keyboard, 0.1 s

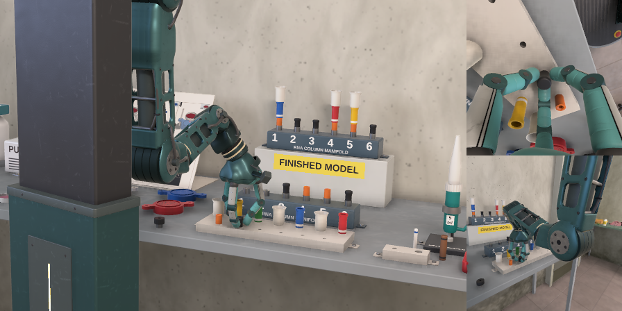R 28 513 1764, 0 100 0, -99 0 -14, 16, tips 0 -17 153, 15 9 153, -13 8 153. Base. Camera 551, 1 20 98, 100 -3 0

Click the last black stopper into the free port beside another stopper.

> x16 index -1 -1 0 middle 2 -1 0
